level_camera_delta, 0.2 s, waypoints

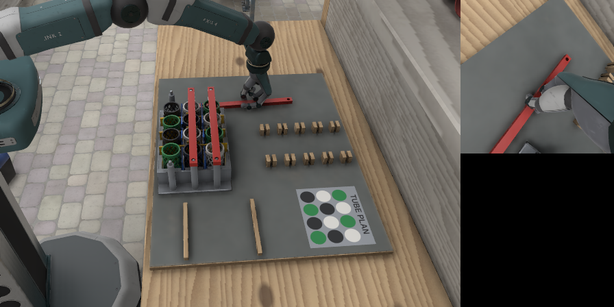R 54 816 1011, -59 80 -7, 80 60 9, 0, tips 35 54 117, 21 42 64, 5 46 119. Base. Camera 843, 1 71 70, 100 -2 0

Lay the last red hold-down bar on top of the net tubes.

R498501500500500501500t494497502i500499500m500502501 B500500500
